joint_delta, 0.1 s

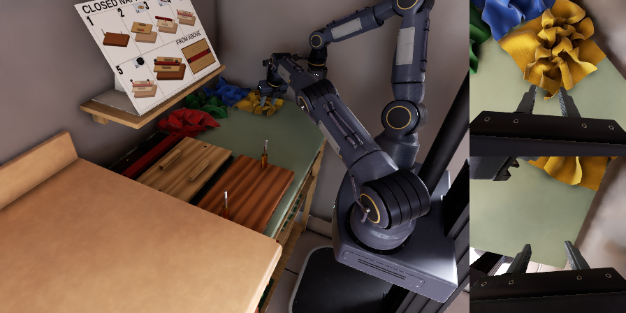R joints 19 14 -3 101 -21 59 -32, 402 -400 102, 0 0 -100, 34 -94 0, 60. L joints -45 89 9 18 -25 65 6, 561 -324 57, 27 -27 -92, -71 -71 0, 39. Torso joints 438. Base. Camera 161 797 680, 35 -71 -61, -89 -45 1

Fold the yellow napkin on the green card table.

L508497495544497461511500 B500500500
